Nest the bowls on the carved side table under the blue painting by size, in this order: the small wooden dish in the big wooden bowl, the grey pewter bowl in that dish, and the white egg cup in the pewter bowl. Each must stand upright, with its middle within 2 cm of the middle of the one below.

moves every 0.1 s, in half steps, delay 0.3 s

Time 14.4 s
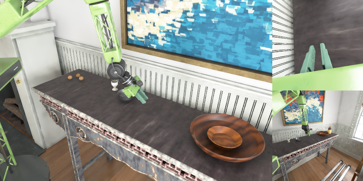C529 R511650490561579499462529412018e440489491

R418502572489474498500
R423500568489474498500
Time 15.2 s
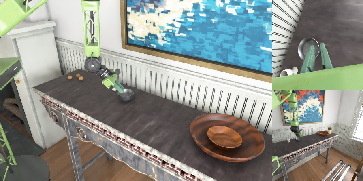C529 R480650517563578508495514401018e437485512

R500502500500500500507
R508512501
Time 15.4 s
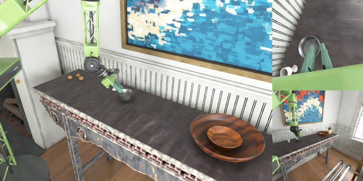C529 R480650518563577508496514401018e437485512

R517524503
R521536502
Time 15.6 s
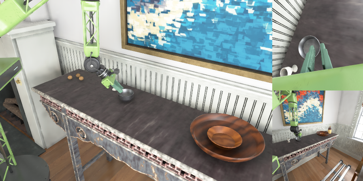C529 R480650518563577508496514401018e437485512

R522542504
R519542506
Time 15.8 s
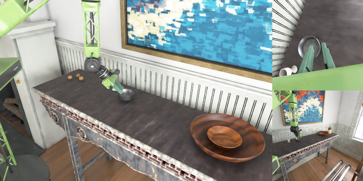C529 R481652518563577508496514401025e438486513

R513540505
R508534504
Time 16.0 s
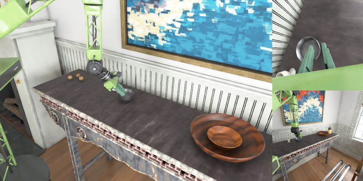C529 R483655518563577508496514401025e440490513

R505528504
R504514502
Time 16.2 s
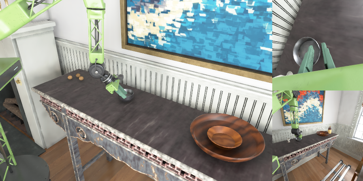C529 R485660519563577508496514401025e443495514

hold
R500500500
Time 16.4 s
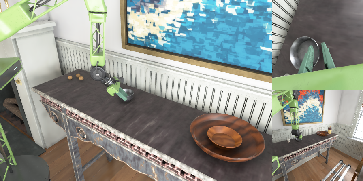C529 R486664520563578508496514401025e445498514

hold
hold
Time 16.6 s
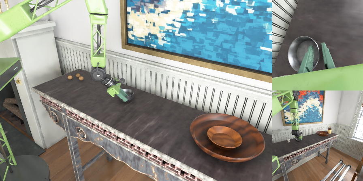C529 R486665520563577508496514401025e446500514

hold
R500500500500500500475
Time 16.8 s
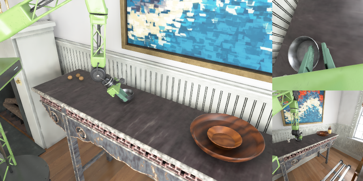C529 R486665520563577508496514401025e446500514

hold
hold
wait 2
